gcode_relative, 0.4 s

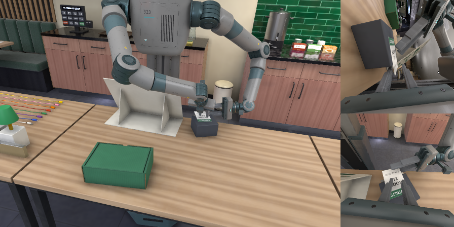R 190 267 102, -63 17 -76, 25 97 0, 30. L 121 265 80, 19 -97 -12, 2 -12 99, 34. Base. Camera 1336 179 724, -87 -7 -48, -10 99 4

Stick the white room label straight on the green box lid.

T1 G91 G1 X2.0 Y-0.6 Z7.6
T2 G91 G1 X0.8 Y-0.1 Z0.3 A0.0 B0.0 C0.0 S0.0
